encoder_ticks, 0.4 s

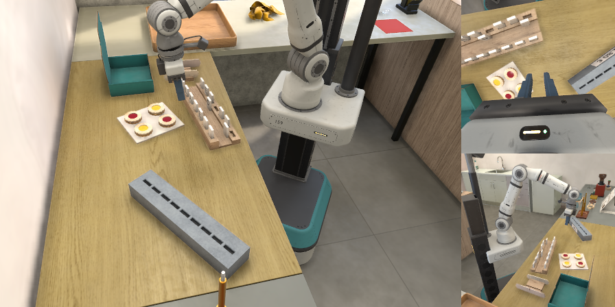R joints 37 19 98 2 71 18, 452 -285 1016, -8 11 -99, 83 56 0, 23. Torso joints 431. Base. Camera 1229 176 1612, -69 -26 -68, -39 92 4
2470,2261,3159,2076,2854,2250,23,431,0,0,2048

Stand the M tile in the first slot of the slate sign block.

2439,2209,3300,2027,2729,1780,23,431,0,0,2048
